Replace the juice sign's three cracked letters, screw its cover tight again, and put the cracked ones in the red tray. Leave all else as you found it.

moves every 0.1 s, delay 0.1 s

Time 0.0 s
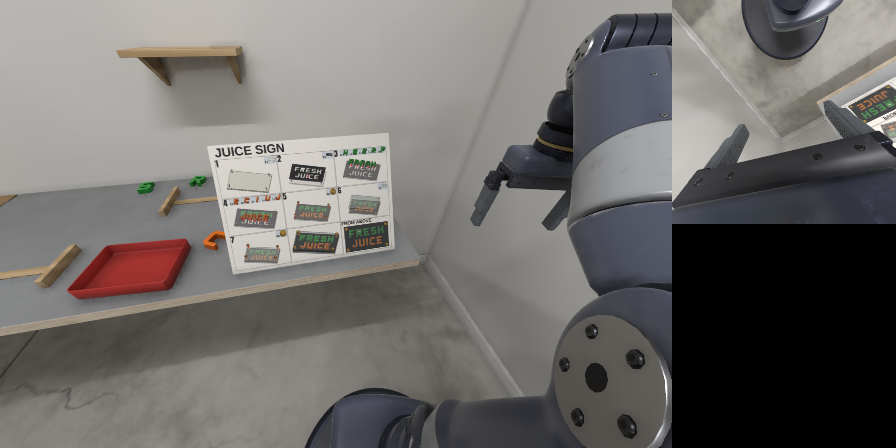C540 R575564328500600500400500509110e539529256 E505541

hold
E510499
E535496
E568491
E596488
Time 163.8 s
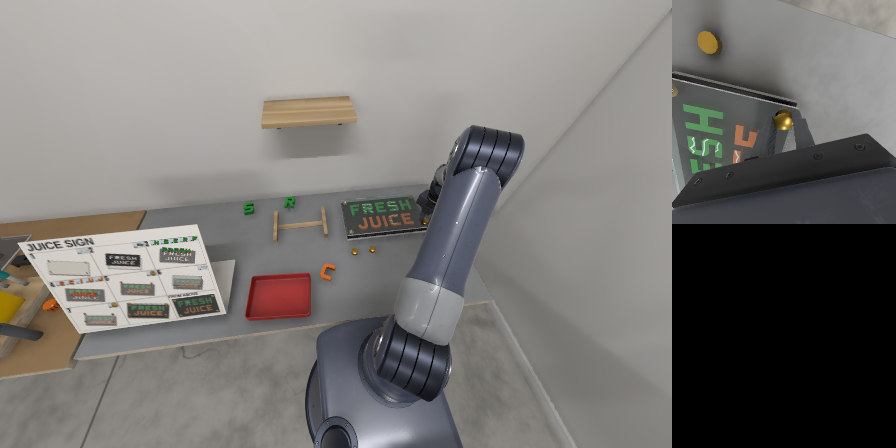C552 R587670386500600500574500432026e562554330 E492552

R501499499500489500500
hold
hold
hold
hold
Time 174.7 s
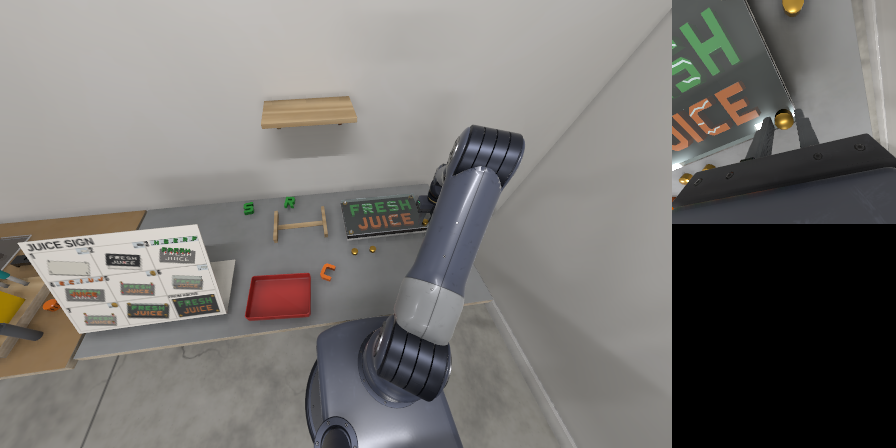C552 R587670386500600500598500482032e562554330 E492552

hold
R500499499500500500486
hold
hold
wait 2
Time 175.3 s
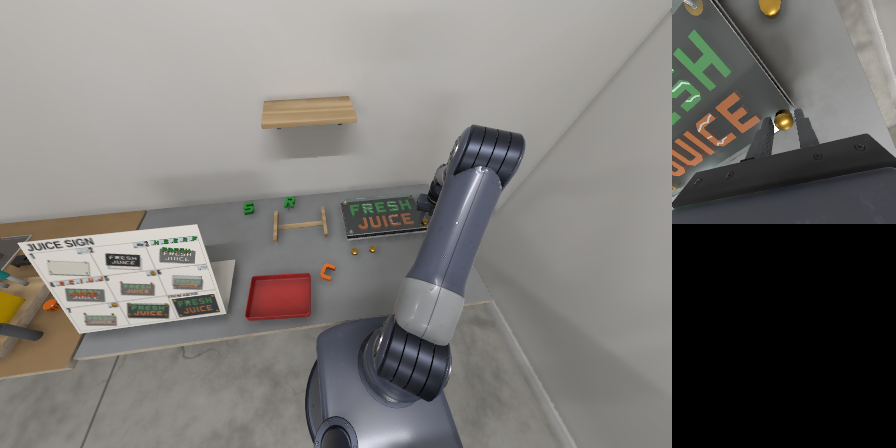C552 R587670386500600500597500478030e562554330 E492552

hold
R500500499500496500500
R500500499500477500500
R500499499500457500500
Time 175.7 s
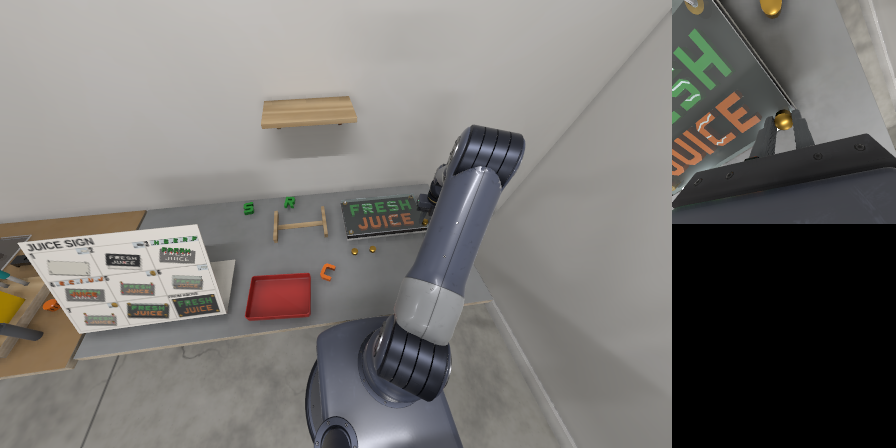C552 R587670386500600500599500484025e562554330 E492552

R500499499500448500490
R500499499500447500500
R499499499500448499500
R499499499500446499500
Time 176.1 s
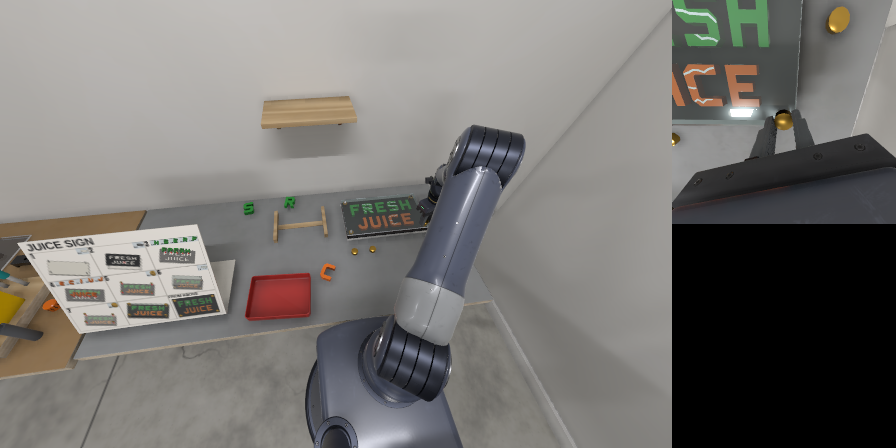C552 R588670386500600500582500558024e562554330 E492552

R499499499500447500500
R499499499500447500500
R499499498500446500500
R499499498500446500500
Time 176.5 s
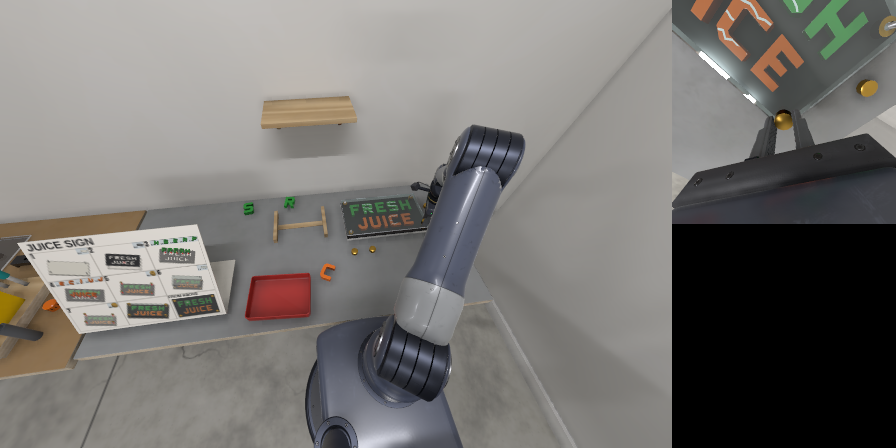C552 R587670387500600500515500599024e562554330 E492552

R499499498499447500500
R499499498499447500500
R499499498500447500500
R499499498500450500500
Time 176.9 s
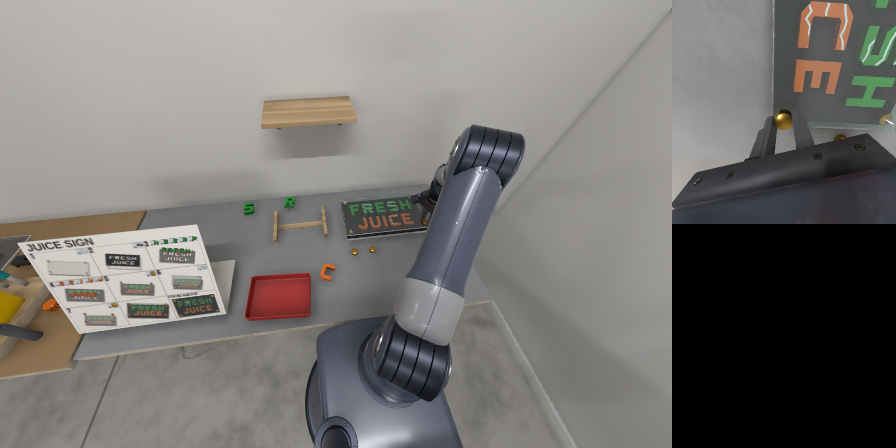C552 R587670386500600500439500579024e562554329 E492552

R499499498499469500500
R500499498499489500500
hold
hold
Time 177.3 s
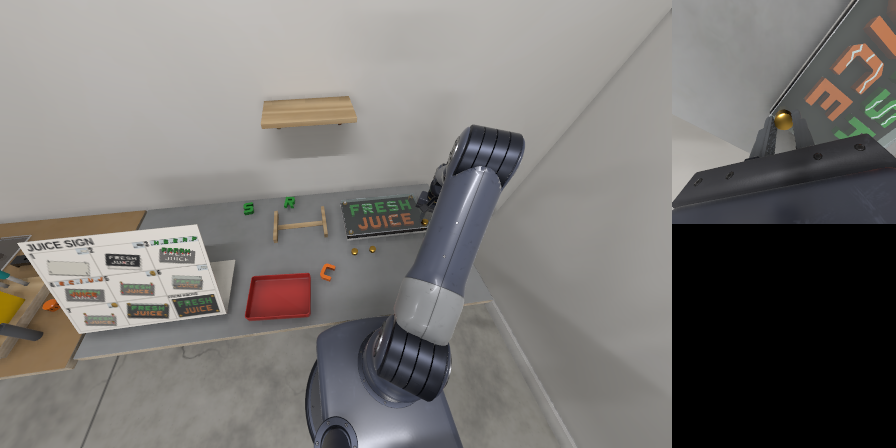C552 R587670386500600500413500550024e562554330 E492552

hold
R499498498
R499496498
R499494498
R500494498
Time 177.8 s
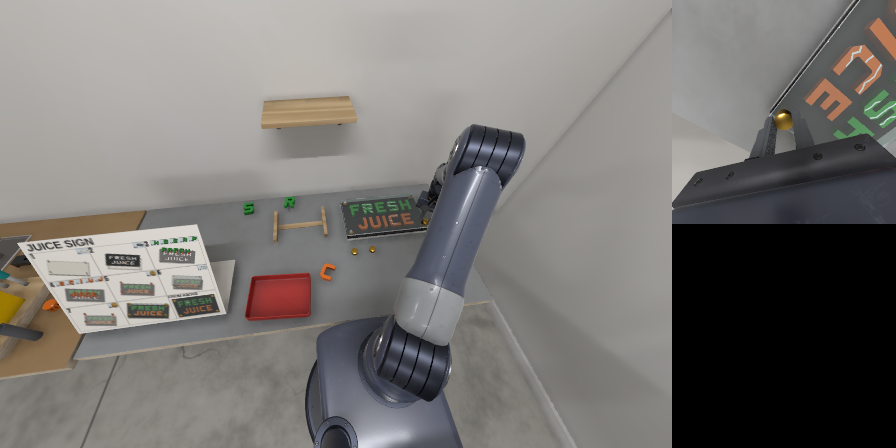C552 R587669386500600500413500550024e562553329 E492552

hold
R500498500
hold
hold
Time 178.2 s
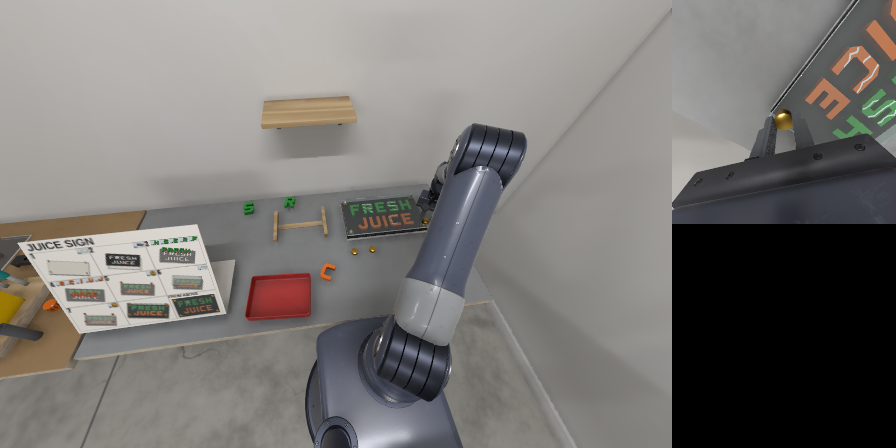C552 R587668386500600500414500550024e562553329 E492552

R500499499
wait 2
R505497499500505500500
R511495499500510500500
R520496498500514500500
R527499498501517500500
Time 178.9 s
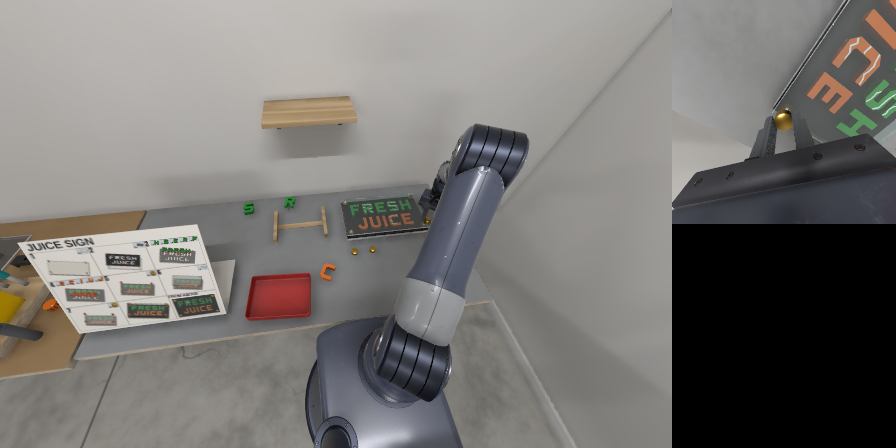C552 R591667386500600500419500559024e564554328 E492552

R532506499501519500500
R530515498500519500500
R519522498500519499500
R507525499500519499500
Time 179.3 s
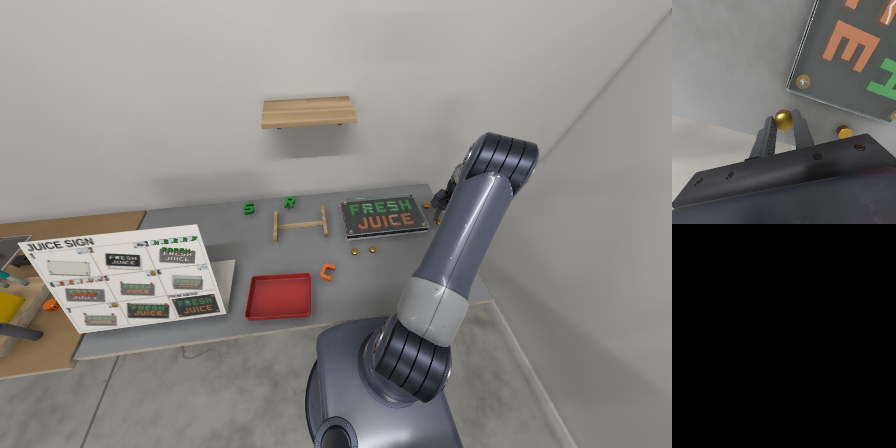C552 R604671386499600500439500579024e571560330 E492552

R500520500500519500500
R499513499500518500500
R500508499501513500500
R500507499501508500500
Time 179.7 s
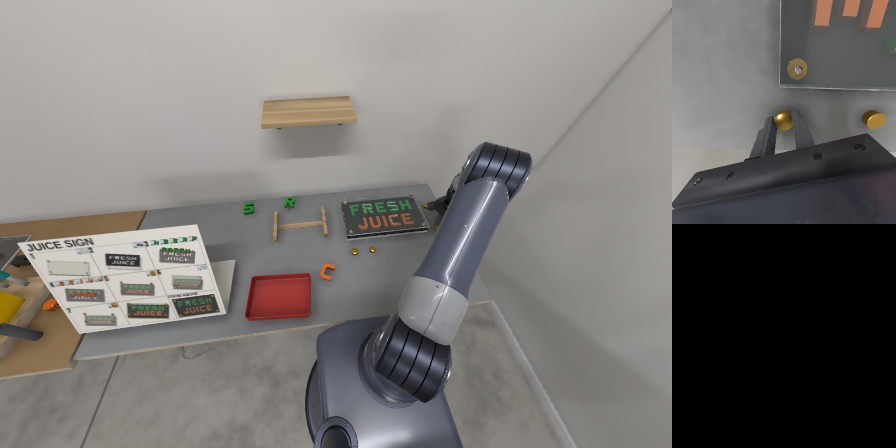C552 R604679386500600500463500593024e573564332 E492552

R499504499500504500500
R499500499500502500518
R499499499500500500500
hold
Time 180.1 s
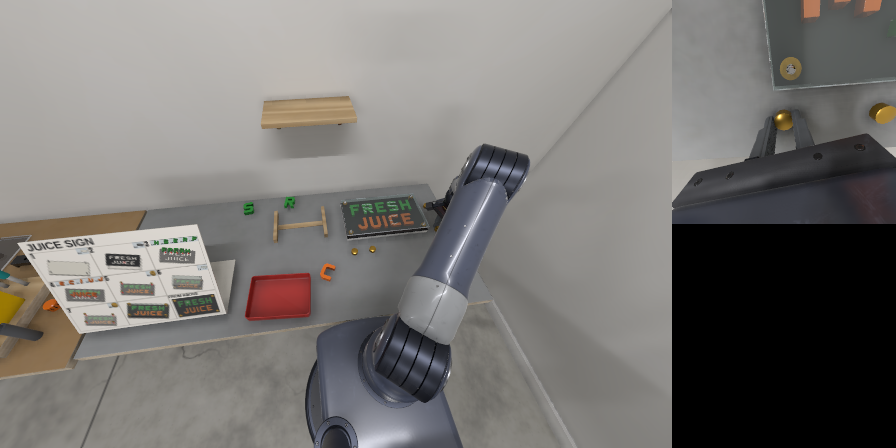C552 R604681386500600500469500595032e573565332 E492552

hold
hold
hold
R500492499
R500482499
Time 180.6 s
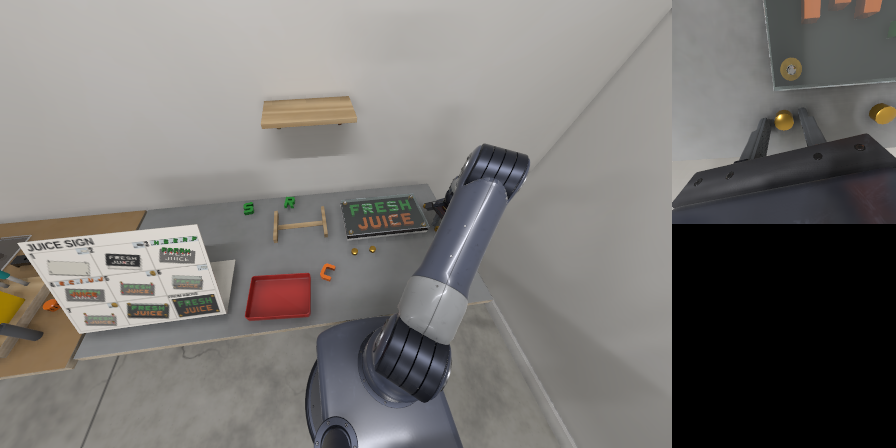C552 R604681386500600500468500595042e572564332 E492552

R500470499
R500463500501500499500
R500465500504501495500
R499470501509501492538
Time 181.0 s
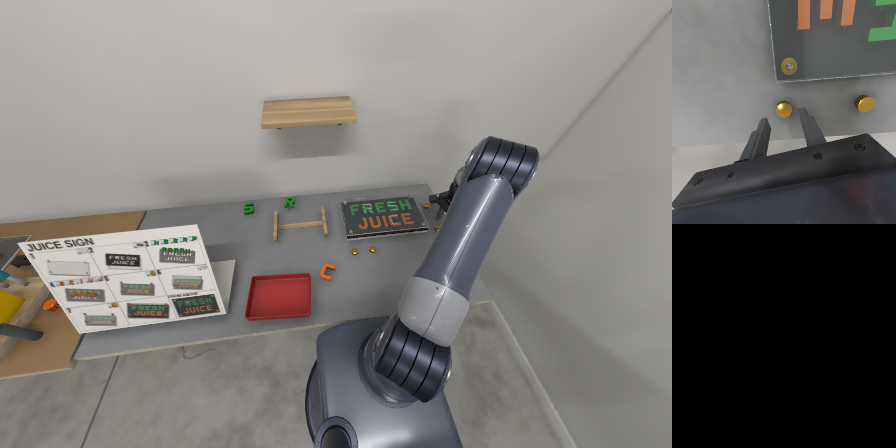C552 R604668386501600502468499595042e569555327 E492552

R496477500512500489500
R491483499514499488500
R485488498515498489500
R481492496515497491500
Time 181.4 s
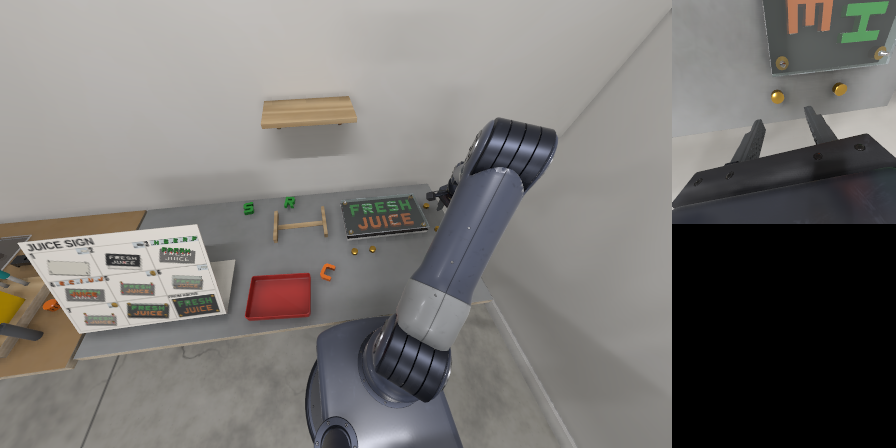C552 R602659386518596520467487593067e561544319 E492552

R478494495517496493500
R477494496518496495500
R476494496518497497500
R476494496519498499500
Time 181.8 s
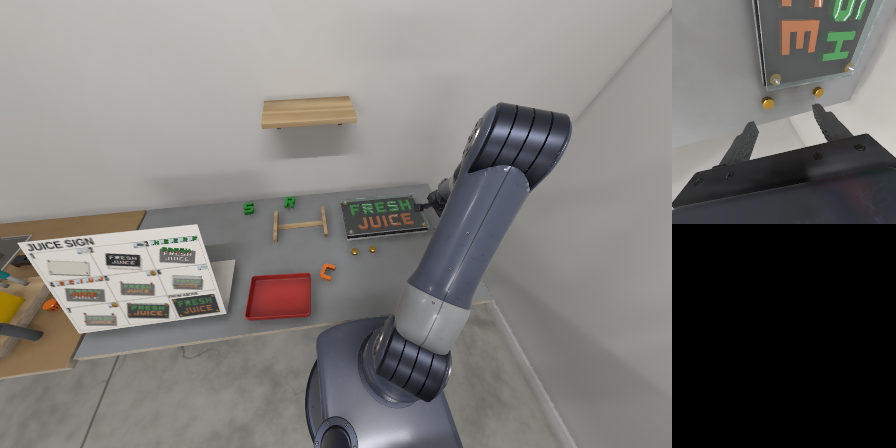C552 R592656385525586545460467586080e555537313 E492552

R477493495519498500500
R475494495518498501500
R474494496518497502500
R475493496519496502500
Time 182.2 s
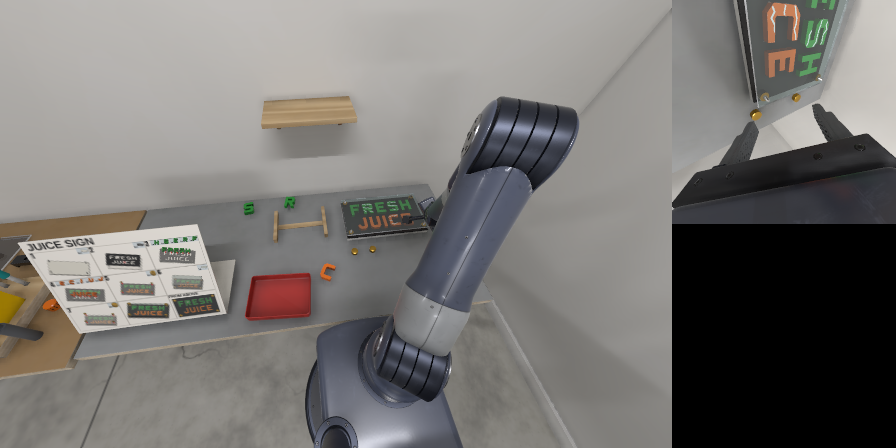C552 R582654383524570567458445572080e553536312 E492552

R475493495518496504500
R475493495517495506500
R476493495517495508500
R477493494517495509500
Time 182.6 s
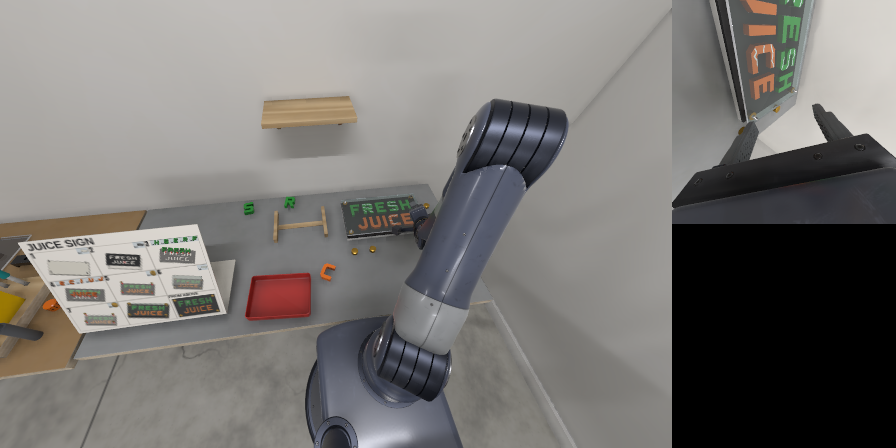C552 R571651381515551585458426552080e556539316 E492552

R478493494516495510500
R478494495515495511500
R479494495514495512500
R480495495514495512500
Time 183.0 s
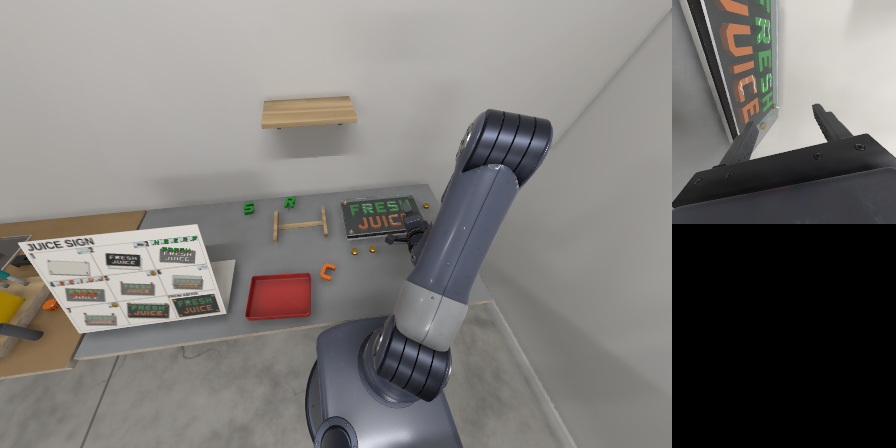C552 R561648379503531595468410530080e560547323 E492552

R482497493513495513500
R484500492512496514500
R488505492512497515500
R492510492511497514500
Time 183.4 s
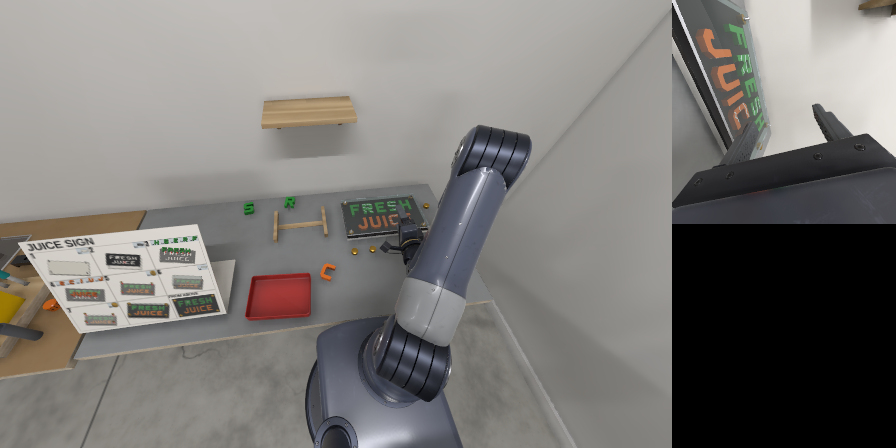C552 R553647376492512599486402511080e566560333 E492552

R497514492508498510500
R499518493505499507500
R500521496
R500522499501500501500
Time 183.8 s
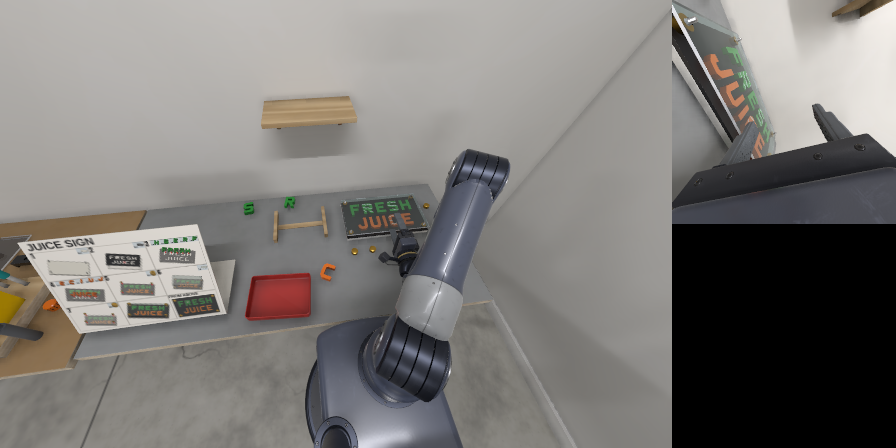C552 R551654373489500599500400500080e572576339 E492552

R500519501
R500514503
R500508502
hold
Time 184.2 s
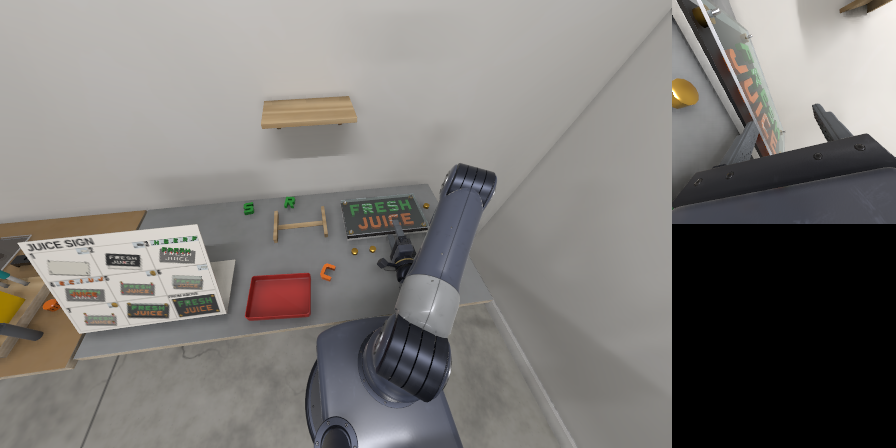C552 R552662374489500599500400500080e573584342 E492552

hold
hold
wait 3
R500502503
R500504507
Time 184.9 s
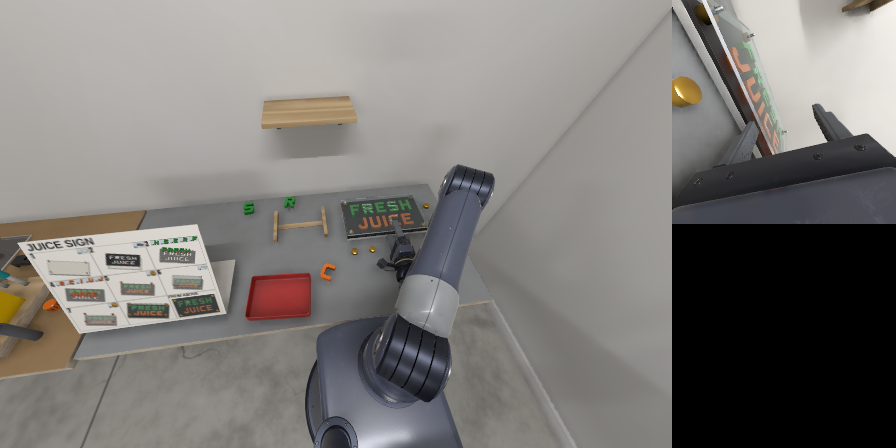C552 R552662374489500599500400500080e572584342 E492552

R500504510
R499502512
R499501513
R499500513
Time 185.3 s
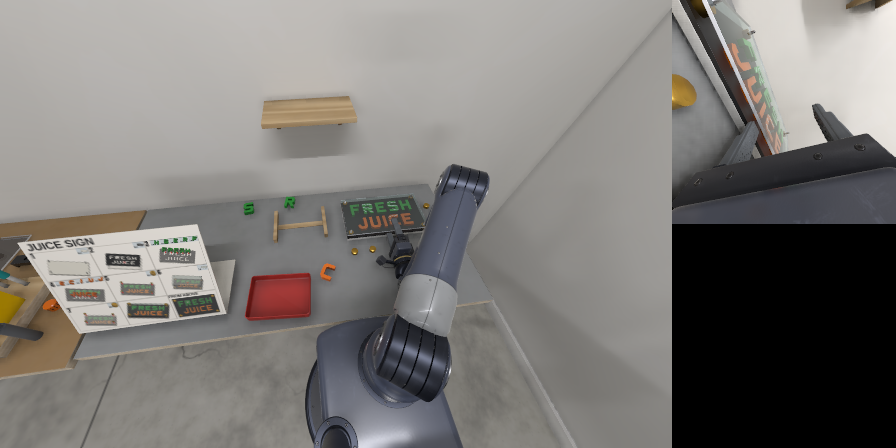C552 R551664379489500599500400500080e569584344 E492552

R498500511
R498499509
R499499505
hold
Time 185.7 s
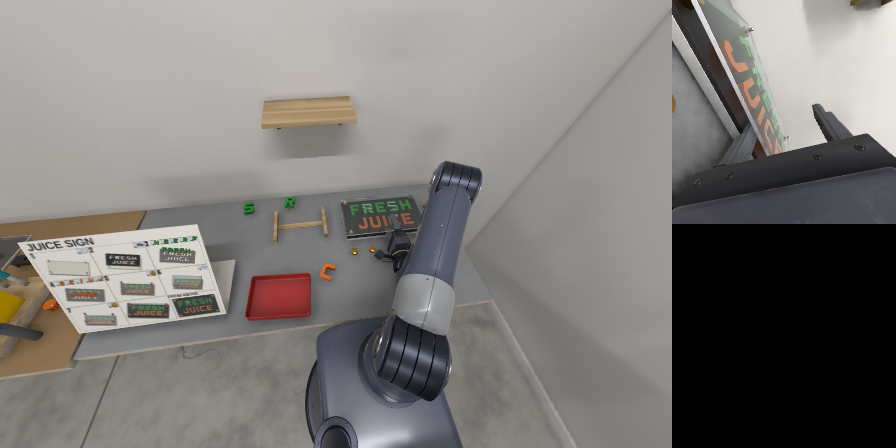C552 R551664384489500599500400500080e566583345 E492552

hold
R500500499500499500500
hold
R501499499500500500470
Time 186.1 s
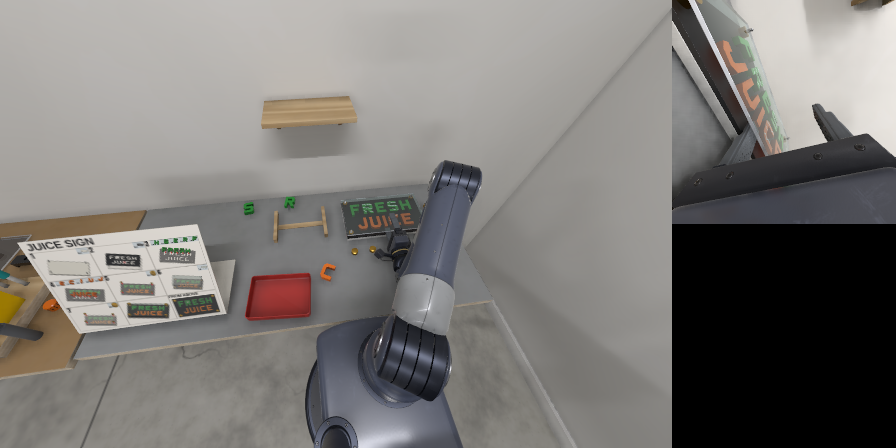C552 R551664384488500599500400500080e567583345 E492552

hold
hold
hold
hold
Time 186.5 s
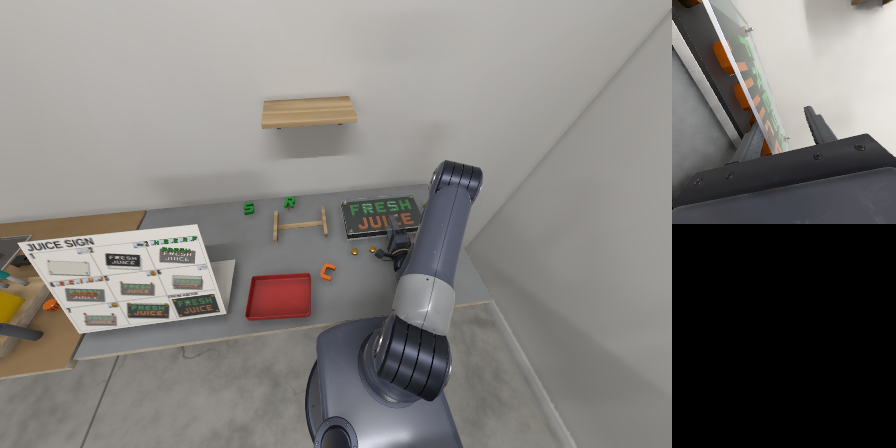C552 R551664384488500599500400500051e567582344 E492552

hold
R500501500499500500463
R500503500496500499500
R500503500494500499500
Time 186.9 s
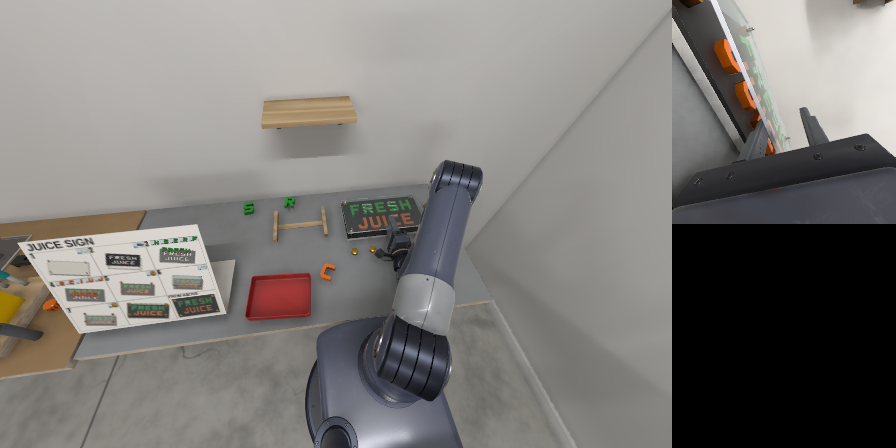C552 R551665384488503599500400503037e566581344 E492552

R500504500494500499500
R499504499494500499500
R499504499494500499500
R500503500496500499500
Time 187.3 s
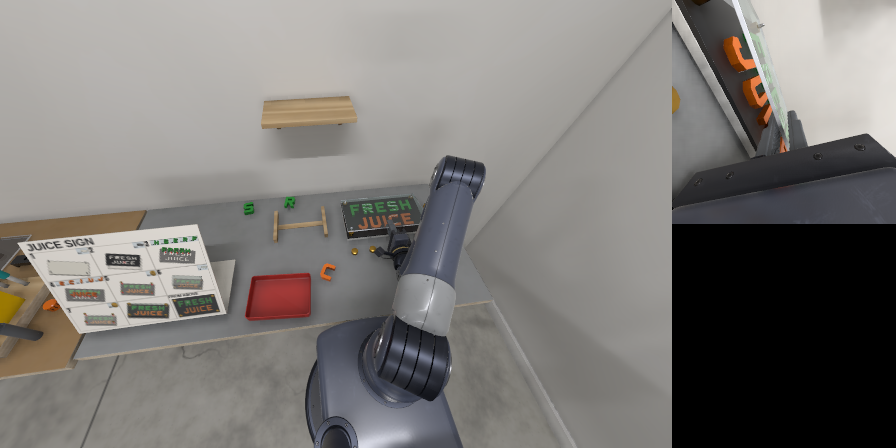C552 R551667384489512599498401512014e565577343 E492552

R500501500498500500500
hold
R500499499
R500499499500500500486
